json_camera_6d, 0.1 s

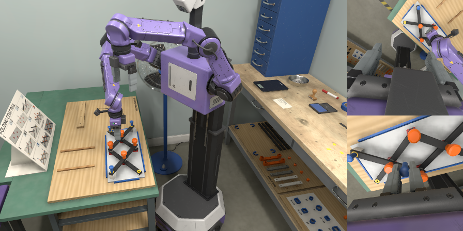R -278 100 1378, -2 83 55, -10 -55 83, 20. L -187 -123 1053, -1 84 54, -69 -40 60, 94. Base. Camera 1001, 2 -84 -54
{"right": {"position": [-0.278, 0.100, 1.378], "rotation": [-0.995, 0.035, -0.096, -0.099, -0.552, 0.828], "gripper": 0.020}, "left": {"position": [-0.187, -0.123, 1.053], "rotation": [-0.721, 0.367, -0.587, -0.693, -0.400, 0.600], "gripper": 0.094}, "base": [0.000, 0.000, 0.000]}

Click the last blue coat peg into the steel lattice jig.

{"right": {"position": [-0.220, 0.137, 1.333], "rotation": [-0.995, 0.041, -0.093, -0.100, -0.545, 0.832], "gripper": 0.000}, "left": {"position": [-0.187, -0.123, 1.053], "rotation": [-0.721, 0.367, -0.587, -0.692, -0.402, 0.599], "gripper": 0.094}, "base": [0.000, 0.000, 0.000]}
